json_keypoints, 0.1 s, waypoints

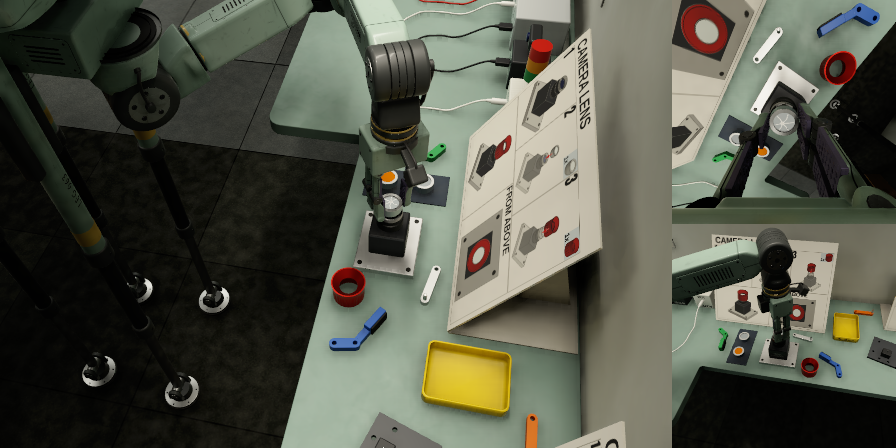R 664 -109 126, 0 0 -100, -85 -53 0, 35. Base. Camera 735 -716 866, -15 59 -80, 98 20 -4
{"arm": {"points": [664.7, -108.7, 245.7, 687.8, -94.4, 125.6, 641.2, -123.7, 125.8]}, "base": [0.0, 0.0, 0.000]}

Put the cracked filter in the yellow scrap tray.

{"arm": {"points": [667.8, -116.7, 249.7, 686.4, -105.1, 129.8, 649.6, -128.3, 129.7]}, "base": [0.3, 0.0, 0.000]}
